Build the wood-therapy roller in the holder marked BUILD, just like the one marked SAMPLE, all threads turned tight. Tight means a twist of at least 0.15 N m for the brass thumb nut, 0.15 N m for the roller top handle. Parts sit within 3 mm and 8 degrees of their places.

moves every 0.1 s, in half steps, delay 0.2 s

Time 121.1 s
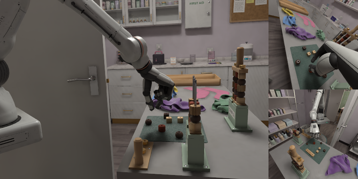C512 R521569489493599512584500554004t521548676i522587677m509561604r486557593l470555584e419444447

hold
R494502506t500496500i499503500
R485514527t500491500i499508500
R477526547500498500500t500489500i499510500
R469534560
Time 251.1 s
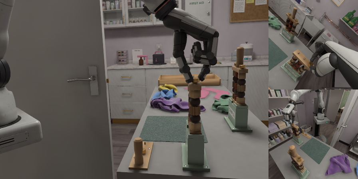C512 R544527414504600500600496503007t518546676i526585677m509564598r486560588l469558579e411440431

Rt502496500i499503500
Rt501495500i500505500
Rt496497500i503503500
Rt489500500i509500500
Rt484506500i514495500
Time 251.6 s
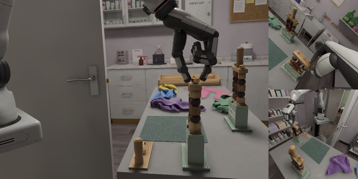C512 R544527414504600500600496503014t521541676i524590677m509564598r486560588l469558579e411440431

Rt485509500i514492500
Rt493509499i508491499
Rt502510499i500491498
Rt508511499i495489497
Rt509510499i494489497
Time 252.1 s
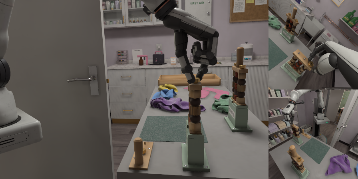C512 R544526414504600500600496503000t504552676i540581676m509564598r486560588l469558579e411440431

Rt509505500i495493498
Rt509504499i495493497
Rt510504499i494494497
Rt511505498i494494497
Rt512506497i493493496
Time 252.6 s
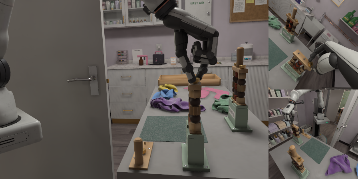C512 R545526414504600500600496503000t509551676i536581677m509564598r486560588l469558579e411440431

Rt512507497i493492496
Rt511509497i493492496
Rt510510497i495491497
Rt508511497
Rt502497500i498503500
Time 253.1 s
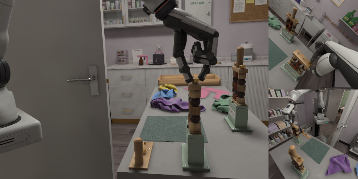C512 R544527414504600500600496503007t519546676i524586677m509564598r486560588l469558579e411440431

Rt501495500i499505500
Rt499495500i502505500
Rt493498500i508502500
Rt486504500i513497500
Rt484508500i515492500
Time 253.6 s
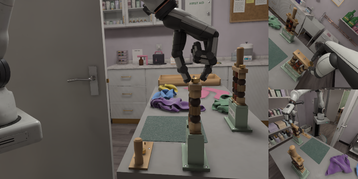C512 R544527414504600500600496503015t519541676i526591677m509564598r486560588l469558579e411440431

Rt489509500i510491500
Rt497509499i502491499
Rt506511499i496490498
Rt509511499i494489497
Rt509506500i495493498
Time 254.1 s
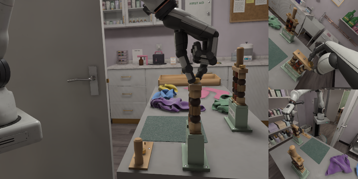C512 R545526414504600501600496503000t505553676i539580677m509564598r486560588l469558579e411440431

Rt509505499i495493497
Rt510504499i495494497
Rt511505498i494494496
Rt512505498i493493497
R498500500t513506497i493493496
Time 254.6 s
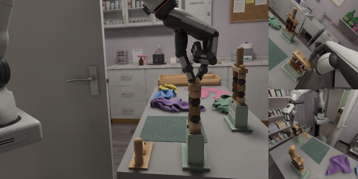C512 R545526414504600500600496503001t509551676i535582677m509564598r486560588l469558579e411440431

Rt512508497i493492496
Rt513509497i494492496
Ri496491497
Rt509508498i499492498
Rt505500500i500499500
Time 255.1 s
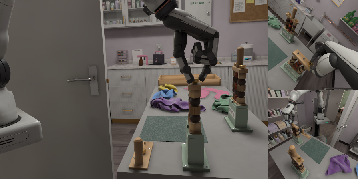C512 R545527413504600500600496503004t517548675i523584676m509563598r486560588l469558579e411440431

Rt504493500i500506500
Ri499507500
Rt502495500
hold
hold
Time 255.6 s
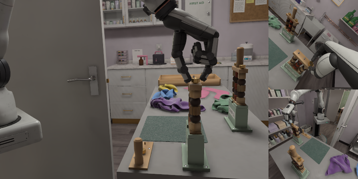C512 R545527414504600500600496503014t521542675i523591676m509564598r486560588l469558579e411440431

hold
Ri499500501m500499502r500500501
Rt500500501m500498506r500500503l501498504
Ri499500501
Rm500499505r500500503l501498504
Rt500497500i499503500m500501503r500499502
R496494500i500503500m500501502l500499502
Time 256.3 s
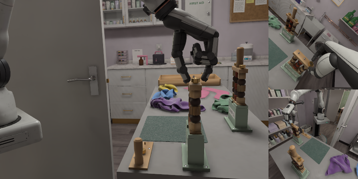C512 R545527414504600500600496503015t521541676i522592678m509561604r486559591l470556583e411440431

R496486502t500497500r500499501l500500501
R492460502500496500500r500499501
R480444507500492500500r500499501
R447456521498486500500r500499501
R414488537500482500500
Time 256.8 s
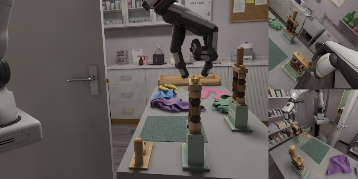C512 R543520415504600501600496506020t521537676i522595678m509562606r486558593l470555585e408439432

R402514543500482500500
R410534537500482502500
R428564532502482504500
R445586523502482504500
R457600516500482502500
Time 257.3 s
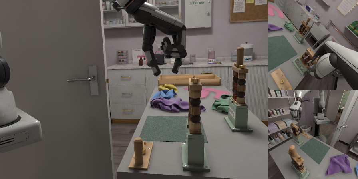C512 R521525425505600500597495523020t521537676i522595678m509562606r486557594l470555585e391434436

R465600514500482502500
R467602514502480502500
R467602514502480502500
R467600512500482500500
R467598512500482500500
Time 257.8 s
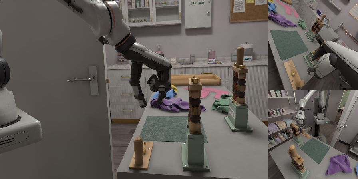C512 R511553429503600501592496540020t521537676i522595678m509562606r486557594l470555585e397435434

R469594512500484500500
R471588512500484500500
R476576509500486500500
R486560507500490500500
R494536502500494500500
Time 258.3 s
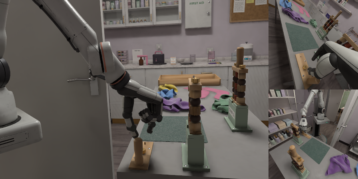C512 R504578432503600501584497553020t521537676i522595678m509562606r486557594l470555585e410440429

R496520500
R498508500
R498506500
hold
hold
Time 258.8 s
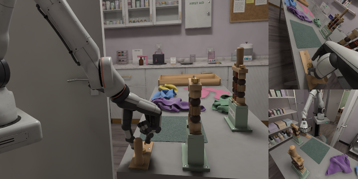C512 R503585432503600502583497556020t521537676i522595678m509562606r486557594l470555585e414442428

hold
hold
hold
R500500500
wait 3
R498502500
R500506500
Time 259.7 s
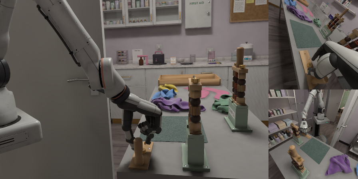C512 R504585432503600502583497556020t521537676i522595678m509562606r486557594l470555585e414442428

R500508500
R500510500
R500510500
R500510500
R500508500
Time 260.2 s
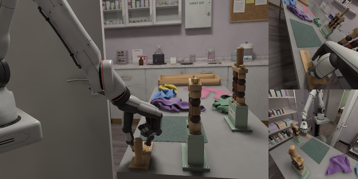C512 R504587432503600502583497556020t521537676i522595678m509562606r486557594l470555585e416444427

R498510500
R498510502
R498510502
R498508500
R498498500
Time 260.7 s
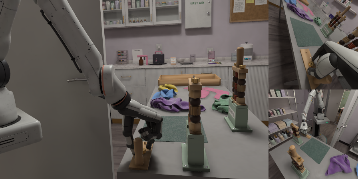C512 R504590432503600502583497556020t521537676i522595678m509562606r486557594l470555585e419445426

hold
hold
hold
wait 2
R500500500502500498500t500501500i499499500
Rt500507500i500494500
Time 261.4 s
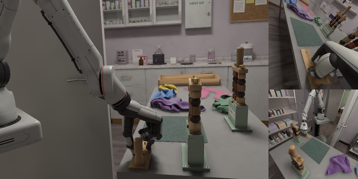C512 R504590432503600501583497556020t521537676i522595678m509562606r486557594l470555585e418445427

Rt500511500i500489500
Rt500508500i501492500
Rt500504499i500497499m500500499r500500499l501500499
Rt501506498i501495498m500500495r500500496l501500496
Rt501509497i501492497
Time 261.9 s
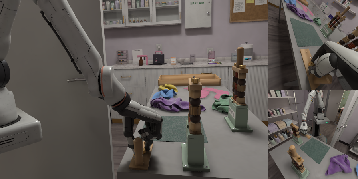C512 R504590432503600502583496556009t521544677i522587678m509562606r486557594l470555585e418445426

R498500500i501493498m500500495r500500496l501501496
Ri501493498m500500496r500500496l501501496
Rm500500496r500500496
Rm500500496r500501496l500501497
Rm500500496r500501496l500501497
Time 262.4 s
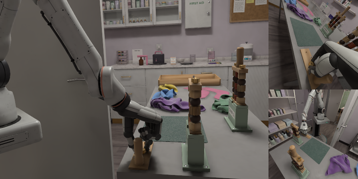C512 R504590432503600502583496556008t522546676i522587677m509563599r486557588l470556579e419445426

Rm500500496r500501496l500501497
R498498500m500500496r500501496l500501497
R498494500m500500496l500501497
R498488500m500501496r499502498
R498482500
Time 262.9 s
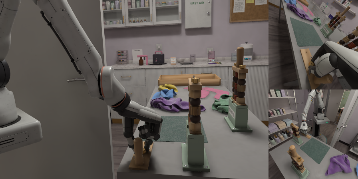C512 R504590432503600502583496556008t522546676i522587677m510563593r486558582l470558574e418445426

R498474500
R498452500r500502499l500501500
R500426500500504500500
R500406500500512500500
R504394502500518500500
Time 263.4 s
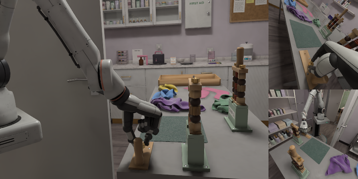C512 R504581432504600502583496555008t522546676i522587677m510564589r486560580l469559572e410440429

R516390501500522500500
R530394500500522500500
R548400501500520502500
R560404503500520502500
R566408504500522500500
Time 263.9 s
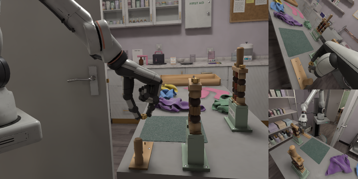C512 R510551432504600502593495538008t522546676i522587677m510564589r486561580l469560572e394434435

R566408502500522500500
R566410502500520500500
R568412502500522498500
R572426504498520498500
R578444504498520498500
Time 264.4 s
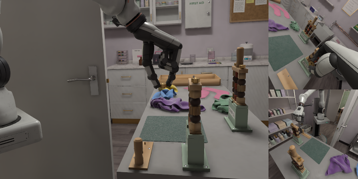C512 R527529432504600501598496521008t522546676i522587677m510564589r486561580l469560572e397435436

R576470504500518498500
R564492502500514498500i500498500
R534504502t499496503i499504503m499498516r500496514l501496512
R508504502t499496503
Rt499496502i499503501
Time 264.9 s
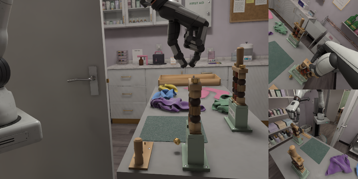C512 R546519432503600500600497505000t522553674i523580676m510563589r486561580l469559573e410439436

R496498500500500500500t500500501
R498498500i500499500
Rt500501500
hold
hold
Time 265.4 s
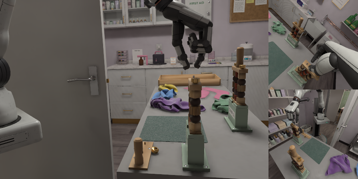C512 R546519433503600500600497505002t521549677i522584678m509562605r486557594l469556584e410439436

R494482502494488494500t500498500i500502500
R490466503485476489500t500492500i499508500
R482460503483470485500t500487500i499513500
R476466503485470485500
R470470504485470487500
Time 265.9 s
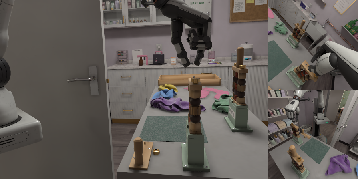C512 R546515433509599494598492517008t521545677i522588678m509562605r486557594l470556584e405437437

R466474504485470487500
R464476504485472487500
R462478504485472489500
R462478504485470489500
R464480502485470487500
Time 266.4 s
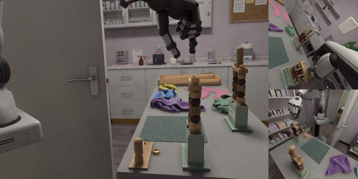C512 R538507433526595483588484545021t521537677i522596678m509562605r486557594l470556584e392434437

R464480502485470487500
R464480502483470489500
R464478502483472489500
R464480502485472489500
R462480502485470489500
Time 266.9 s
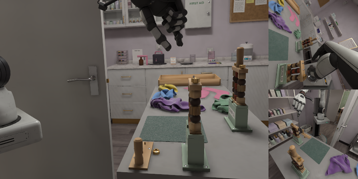C512 R529501434543587478569484570021t521536677i522596678m509562605r486557594l470556584e380432439

R464480502485470489500
R464480500485470489500
R464482500485470489500
R466480500483470489500
R466482500483472491500
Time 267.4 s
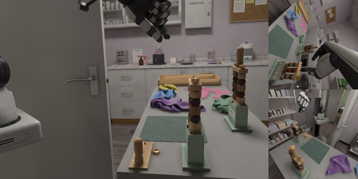C512 R521495435560578480545488589021t521536677i522596678m509562605r486557594l470556584e371432441

R472484500488476493500
R480490499492482494500
R490494499494490498500
R494498500
hold
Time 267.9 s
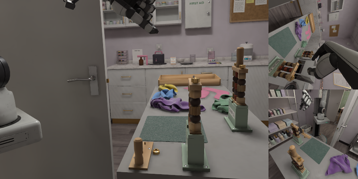C512 R514490435571569485524497597021t521536677i522596678m509562605r486557594l470556584e366432442

hold
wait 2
R500500500
R500504500
R500510500e500510500
R498518500e500522500
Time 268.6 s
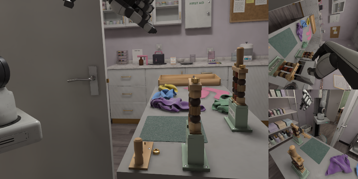C512 R514491435570570485523498597021t521536677i522596678m509562605r486557594l470556584e367432442

R498524500e500528500
R500530500e500534500
R500538500e500540500
R500544500e500542500
R498550500e500540500
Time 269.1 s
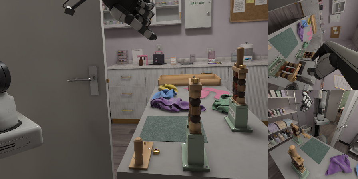C512 R514499435570570485523498597021t521536677i522596678m509562605r486557594l470556584e367440442

R498548500e500540500
R500540500e500540500
R500540500e500540500
R500538500e500540500
R498538500e500542500
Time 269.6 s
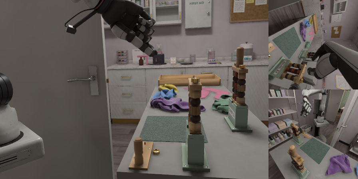C512 R514510435570569485523498597021t521536677i522596678m509562605r486557594l470556584e367451442

R498538500e500542500
R500542502e500542500
R500542502e500542500
R498542500e500542500
R498540500e500542500
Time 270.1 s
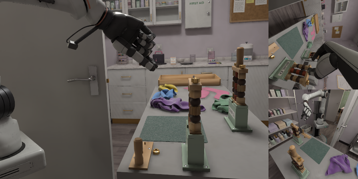C512 R514522435570570485523498597021t521536677i522596678m509562605r486557594l470556584e367463442

R500540500e500542500
R500538500e500542500
R500542500e500542500
R500540500e500542500
R498542500e500542500
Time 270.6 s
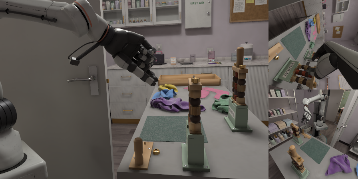C512 R514533435570570485523498597021t521536677i522596678m509562605r486557594l470556584e367474442

R498540500e500540500
R500538500e500540500
R500540500e500540500
R498538500e500540500
R498538500e500540500
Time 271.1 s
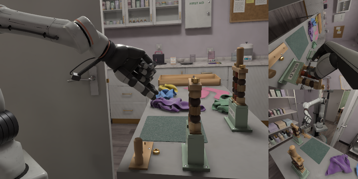C512 R514544435570569485523498597021t521536677i522596678m509562605r486557594l470556584e367486442

R500540500e500540500
R500540500e502540500
R500538502e500540500
R500538500e500540500
R500538500e500540500
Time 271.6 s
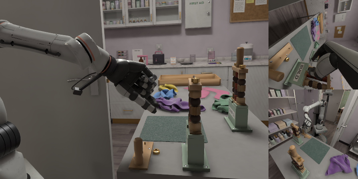C512 R514556435570570485523498597021t521536677i522596678m509562605r486557594l470556584e367497442

R498538500e500540500
R498538500e500540500
R500540500e500540500
R500540500e500542500
R500532500e498542500
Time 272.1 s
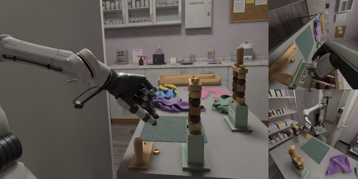C512 R513566435570569485523498597021t521536677i522596678m509562605r486557594l470556584e367508442

R498524500e498538500
R498518500e500526500
R500510500e500512500
hold
hold
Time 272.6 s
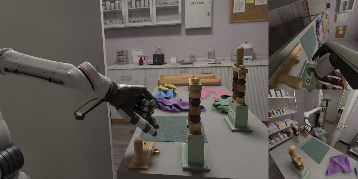C512 R513574435570569485523497597021t521536677i522596678m509562605r486557594l470556584e366516442

hold
R498528500
R498554500
R500562500
R500556500
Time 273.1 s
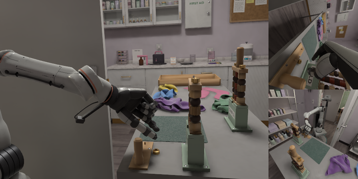C512 R513580435570570485523498597021t521536677i522596678m509562605r486557594l470556584e367516442

R498542500
R498526500
R498512498
R500506500502498500500
hold
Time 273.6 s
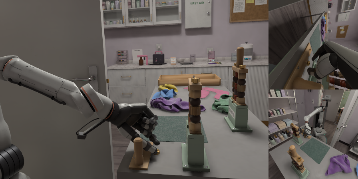C512 R514590435570569485524497597021t521536677i522596678m509562605r486557594l470556584e369516441

R500500500500500500500
hold
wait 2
R500502500
R500506500
R498508500
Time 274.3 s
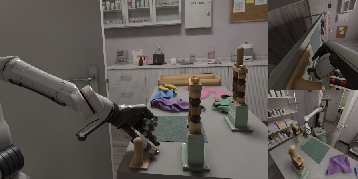C512 R514590435570569486523497597021t521536677i522596678m509562605r486557594l470556584e370516441

R498506500
R500506500
R500508500
R498508500
R498506500
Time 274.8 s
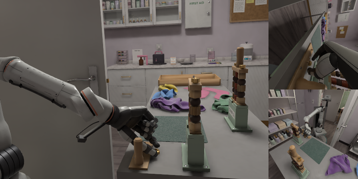C512 R514592435570569486523497597021t521536677i522596678m509562605r486557594l470556584e370516441

R500500500
hold
hold
hold
hold
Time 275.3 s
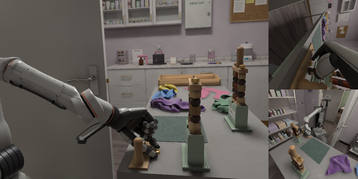C512 R514593435570569486523497597021t521537677i522596678m509562605r486557594l470556584e371516441

Rt501499500
Rt501501500i499499500
Rt501507500i500493500
Rt501512500i501488500
Rt500505500i500494500
Rt501504499i500495499m500500499r500500499l501500499
Rt501507498i501492497m500500496r500500496l501500496
Ri501493498m500500495
